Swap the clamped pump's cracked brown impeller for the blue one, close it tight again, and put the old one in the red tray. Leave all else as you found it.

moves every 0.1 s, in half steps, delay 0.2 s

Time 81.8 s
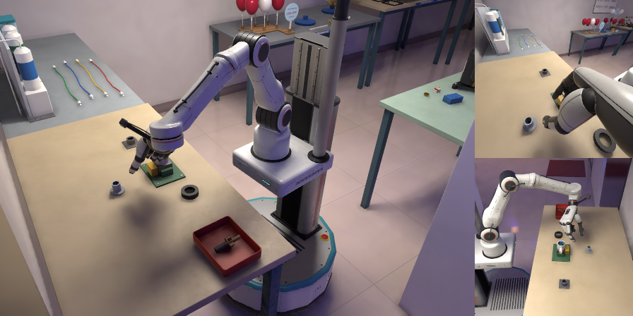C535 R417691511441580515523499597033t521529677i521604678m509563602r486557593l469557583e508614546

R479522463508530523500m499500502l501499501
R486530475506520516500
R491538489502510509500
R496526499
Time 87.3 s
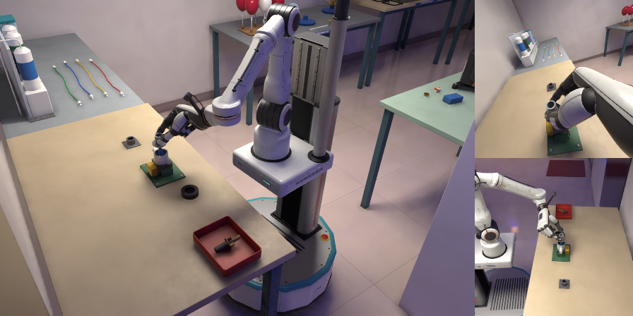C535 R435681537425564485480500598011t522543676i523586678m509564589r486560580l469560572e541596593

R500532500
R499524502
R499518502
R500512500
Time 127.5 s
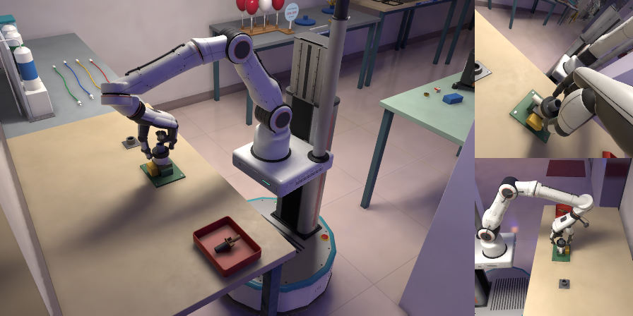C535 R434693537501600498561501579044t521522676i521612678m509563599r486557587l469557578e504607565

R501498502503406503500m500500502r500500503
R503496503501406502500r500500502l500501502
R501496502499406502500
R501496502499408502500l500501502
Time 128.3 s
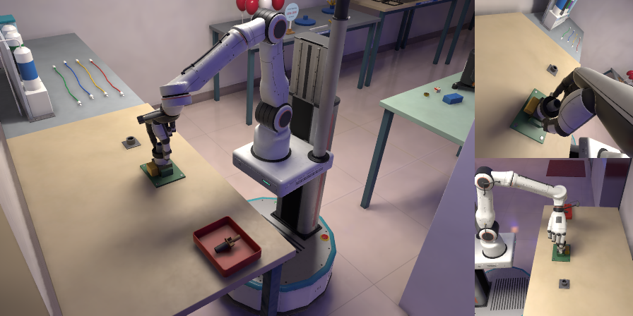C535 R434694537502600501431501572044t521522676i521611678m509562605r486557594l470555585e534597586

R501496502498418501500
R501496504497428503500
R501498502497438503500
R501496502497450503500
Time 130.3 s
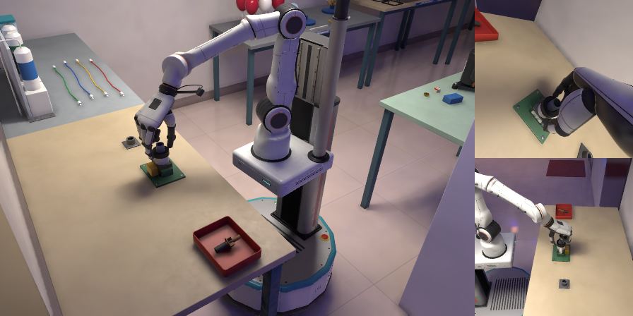C535 R434693538499600501446500416044t521522676i521611678m509562605r486557594l470555585e543596591

R501500502501436498500
R501500502501430498500
R499500502501428498500
R499502502501426496500
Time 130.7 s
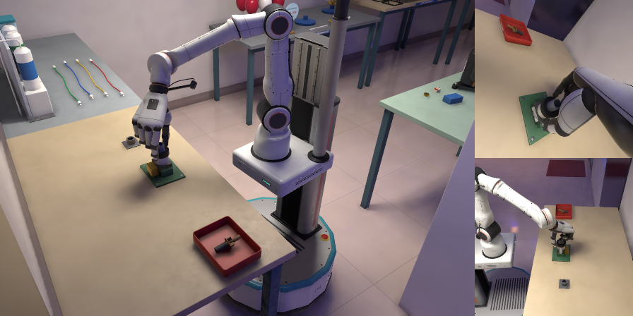C535 R434693538498600500490500400044t521522676i521611678m509562605r486557594l470555585e529597588

R501502502501428496500
R501502502501440496500
R499500502503458497500
R501500502503478497500
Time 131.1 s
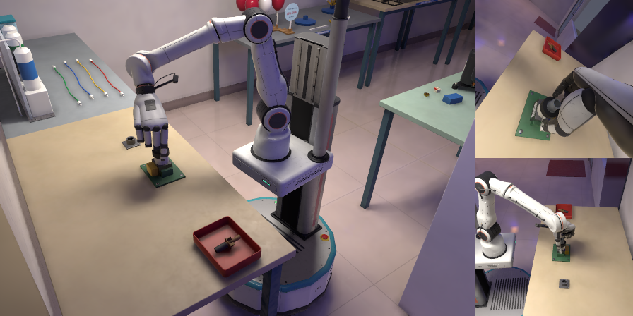C535 R434693537498600499544500410044t521522676i521611678m509562605r486557594l470555585e513600584

hold
R502500501
hold
Rt500503500i500497500
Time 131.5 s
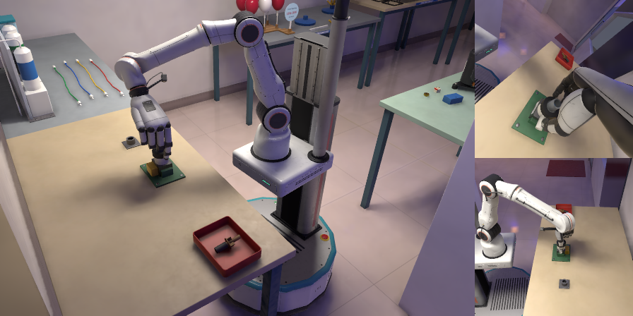C535 R434693538499600499556500417044t521522676i521611678m509562605r486557594l470555585e510601583

Rt500509500i500491500
R501500502500506500500t500512500i500487500
R502500501500520500500t500512500i500488500
R501498502500534500500t501503500i501494499
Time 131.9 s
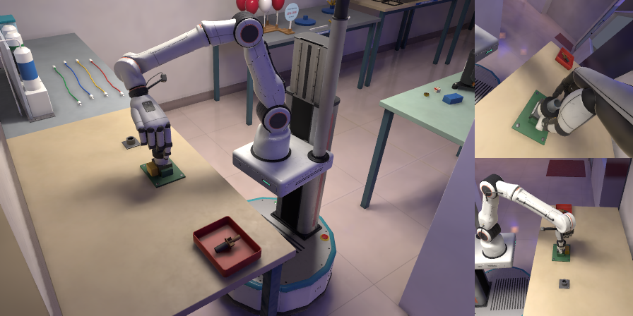C535 R434693537499600500556500417036t521527677i521606678m509562605r486557594l470555585e510601583

R501498502500552500500t502515497i502483496m500500496r500501497l501501497
R501500502500568500500t503527493i504472492r500500496l501501496
R501500502499574502500t503530492i504469491m500500495r500500496
R501498502499574504500t503532492i504467491m500500495r500500496l501501496
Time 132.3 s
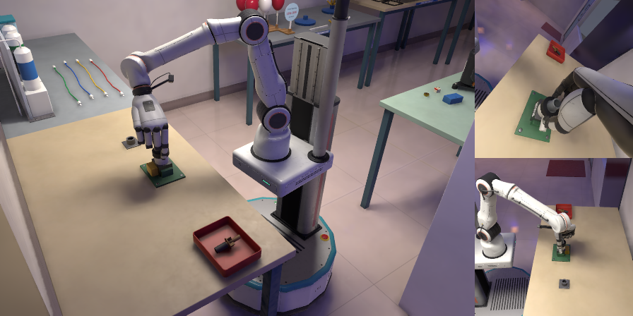C535 R434693537501600501526501404032t521530677i521603678m509562603r486557592l470556583e520598586

R501498502499570504500t504531492r500500496
R501498502499566502500m500500496r500500496l501501497
R501498502499560502500m500500496r500501496l500501497
R501500502501554504500
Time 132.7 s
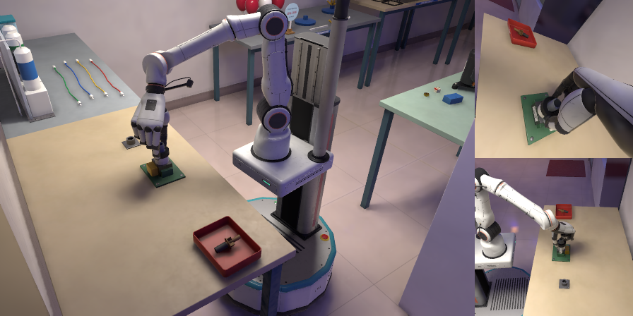C535 R434694537501600500472501404031t521530676i521603678m509562597r486557587l470557578e536596589

R501500502501550504500m500500496r499501496l500501497
R503500503501544502500m500500496r499501496l500501497
R503500503502540501500
R501500502502538501500m500501497r500502498l500501498
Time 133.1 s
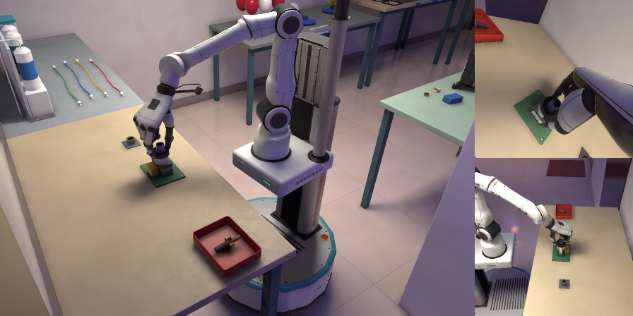C535 R434693537501600500436500423031t522530676i521603678m509562592r486558583l470559575e547597592

R503500503501534502500
R503500503501532502500
R501502502502530501500m500501500r499502499
R501502504502528501500
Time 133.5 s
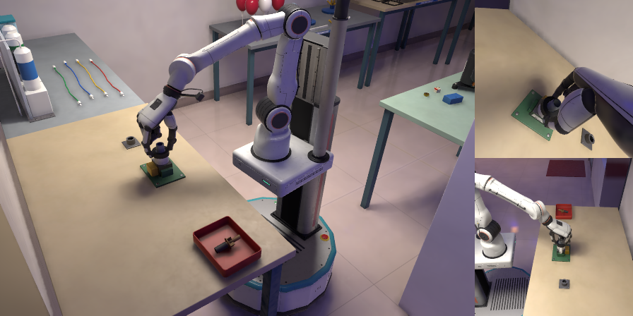C535 R434693537500600500418500443031t522531676i521603678m509563589r486560580l469560572e552597595

R501500504502528501500
R501502502502530499500
R501502502502532499500
R503502505502532501500
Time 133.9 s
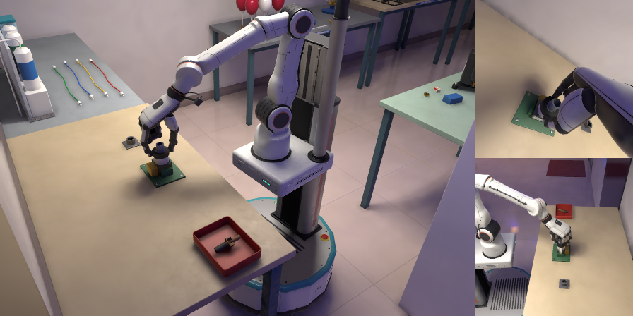C535 R434693537500600500407500463032t523531676i521603678m509564589r485561579l469560572e552598597

R503502505502536501500
R501502504502540499500
R501502504502546499500t500531492
R501502504502554499500
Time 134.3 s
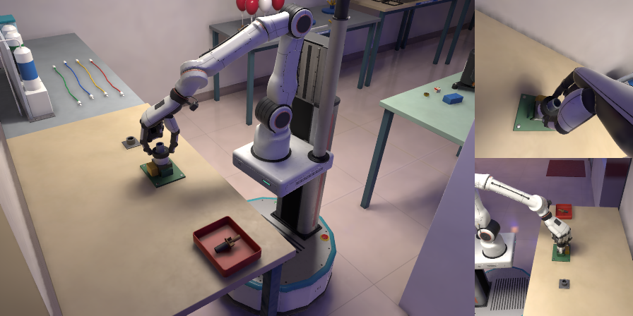C535 R434693537500600499401500489032t523531676i521603678m509564589r485561579l469560572e551598597

R501502504502566499500
R501502504502576499500
R501502502503584497500
R501502502503584497500
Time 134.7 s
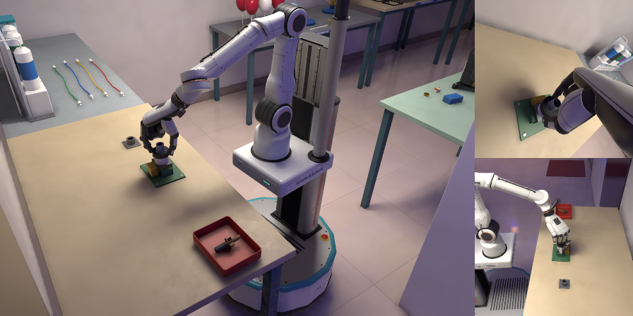C535 R434693537500600499406500533032t523530676i521603678m509564589r485561579l469560572e542596593

R501500502503574497500
R501500502503560497500
R501502502503546497500
R501500504501534496500
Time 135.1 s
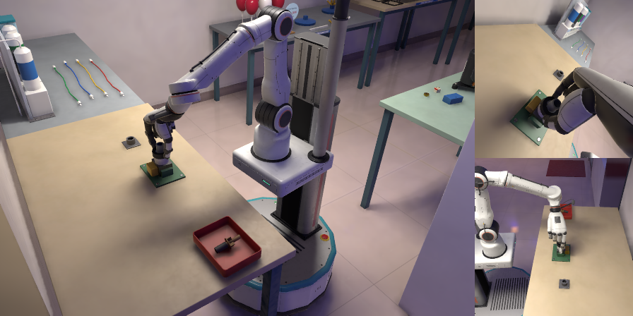C535 R434693537499600499440500580032t522530677i521602678m509564589r485561579l469560572e529597581

R501500504501530496500
R501500504501530496500
R503500503501530498500
R503500503501532498500
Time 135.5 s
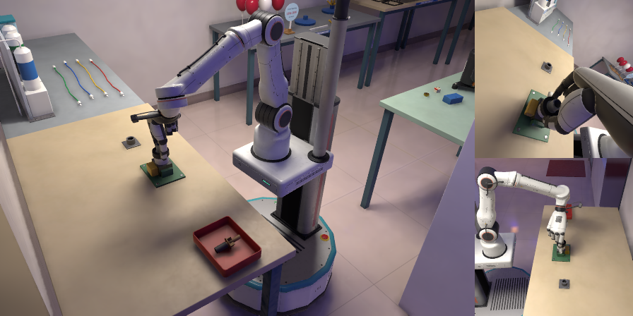C535 R434693537500600500464500593032t521529677i521602678m509564589r485561579l469560572e523599575

R503500503501532498500
R503500503501532498500
R503500503499532498500
R503500503499532498500
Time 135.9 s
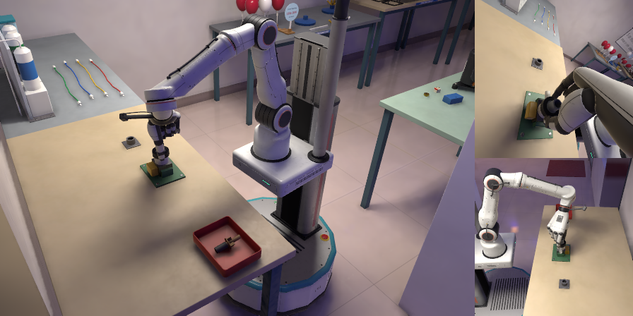C535 R434693537500600500486500599032t518530676i522602678m509564589r485561579l469560572e518601571

R505500504499530498500t509532492
R506498502499528498500
R504498501501520498500t512532492
hold
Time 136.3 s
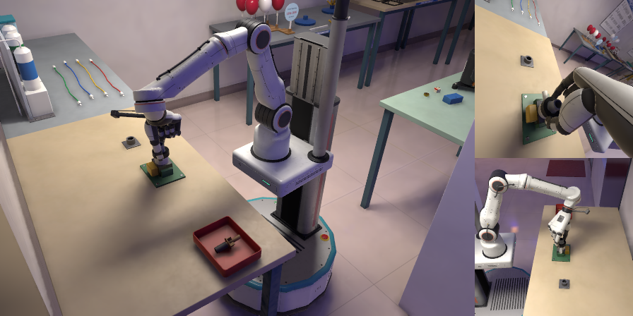C535 R434694537500600500508500600032t515530676i523602678m509564589r485561579l469560572e513603568

R504498501498504499500t514533492
hold
hold
R504498501500502500500t511525495i501477494
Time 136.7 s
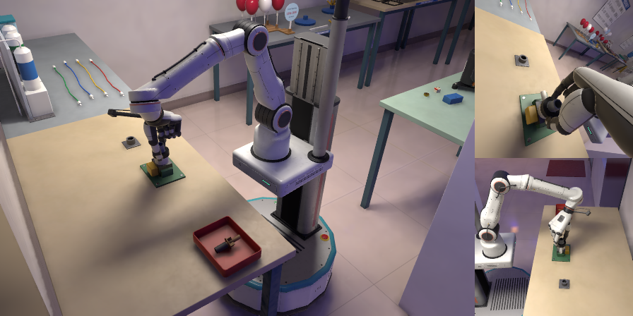C535 R434694537500600500513500599032t515530676i523602678m509564589r485561579l469560572e512603568

R504498501500500500500t504508499i500492499
R503500503498498499500t500499500i500501500
R501496502i500501500
R502478501t500499500i500502500
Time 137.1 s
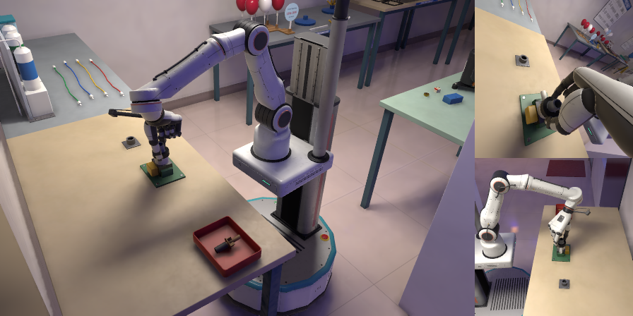C535 R434694537500600500511500599033t515529676i523602678m509564589r485561579l469560572e513603568

R504458501499506502500t500498500i500502500
R514444502501504511500t501494500i500505500m500499503r500499502l500499502
R528442504504500522500t503490500i499510500m500499508l500500504
R547446502505496536500t504490500i499510500m500497511r500497508l500498505
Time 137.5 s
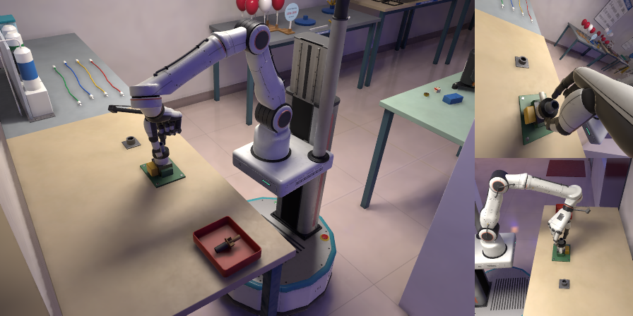C535 R434688537498600500513501599037t515526676i523605678m509564589r485561579l469560572e516602570

R557456503505492549500t504494500i499507500m500498510r500498505l501497508
R563462505506492554500m500500508r501496506l501498505
R563464505506492555500t502500501r501498505
R561468504504490555500l501500502
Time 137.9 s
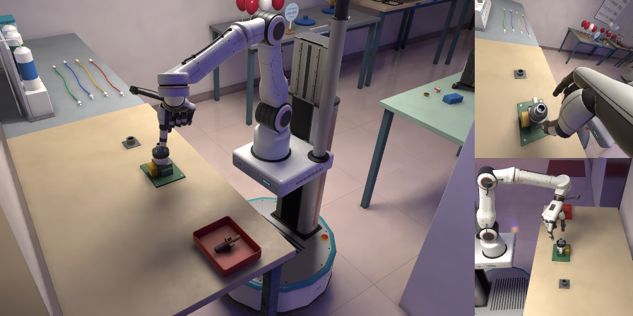C535 R443676538468595502508500600051t520516676i522616678m509561601r486558587l469557580e533597583

R561472506502490554500t501500500m500500501r500500503
R554476507501492550500r499501502l500500502
R546482504500494544500r499501502l500499502
R528502504501498527500
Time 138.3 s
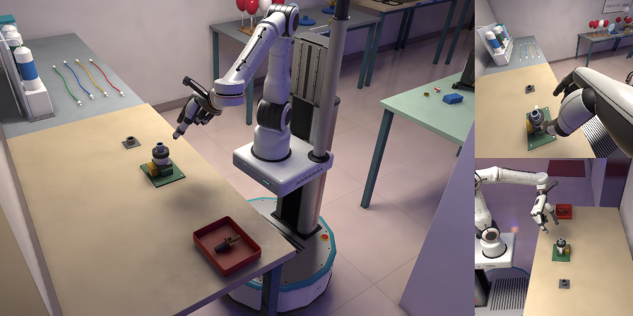C535 R455668538431572499499500600052t521516677i522616678m509562605r487556592l470556582e542597598

R514516502501500513500r500501501
R504514501
R499506502r500500501
hold
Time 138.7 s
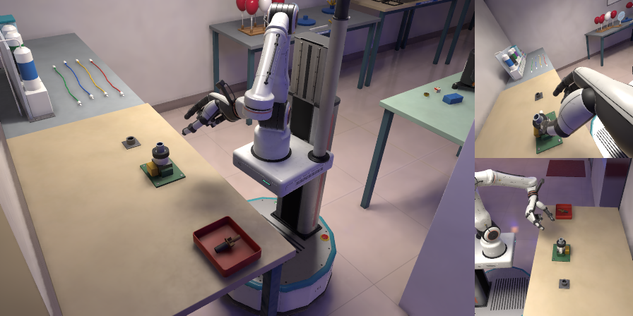C535 R460667538418557497496500600052t521516676i522616678m509562605r486557593l469556584e541597600

R499500502500500500500
hold
hold
hold
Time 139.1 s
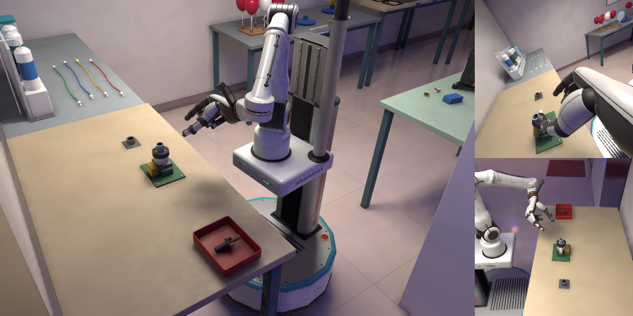C535 R460668538418557498497500600052t521516676i522616678m509562605r486557594l469556584e541597600

hold
hold
R498500501
hold
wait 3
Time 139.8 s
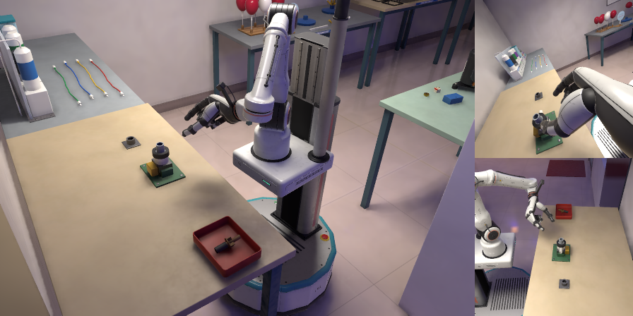C535 R460668538418558498497500600052t521516676i522616678m509562605r486557594l469556584e541597599

hold
hold
hold
hold
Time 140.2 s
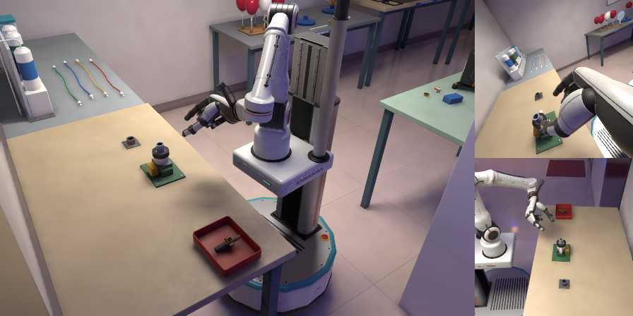C535 R460668538418557498497500600052t521516676i522616678m509562605r486557594l469556584e541597600

hold
hold
hold
hold
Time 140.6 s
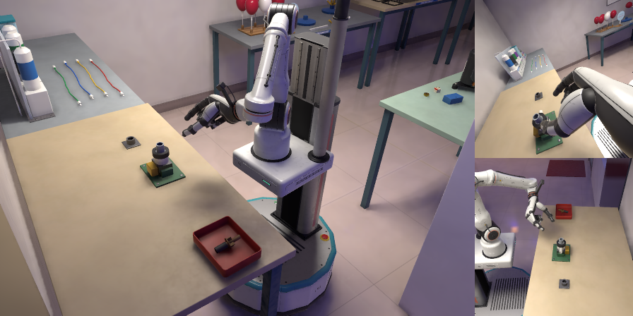C535 R460668538418557498497500600052t521516676i522616678m509562605r486557594l469556584e541597600

done
